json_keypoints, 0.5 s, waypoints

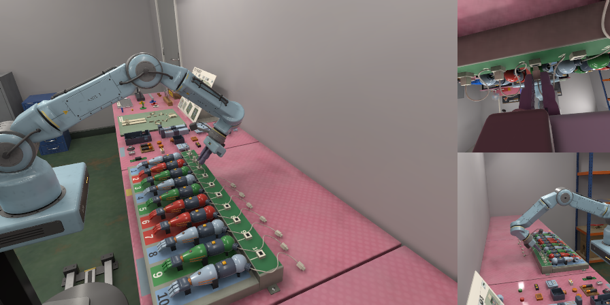R 581 13 54, -66 -2 -75, 4 -100 -1, 11. Base. Camera 360 -822 492, 33 84 -44, 92 -38 -3
{"arm": {"points": [660.4, 16.0, 144.2, 580.7, 28.8, 54.1, 582.0, -1.8, 53.8]}, "base": [0.0, 0.0, 0.000]}

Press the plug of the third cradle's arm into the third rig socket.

{"arm": {"points": [658.5, 15.5, 133.0, 579.1, 23.0, 42.8, 579.9, 3.0, 42.6]}}
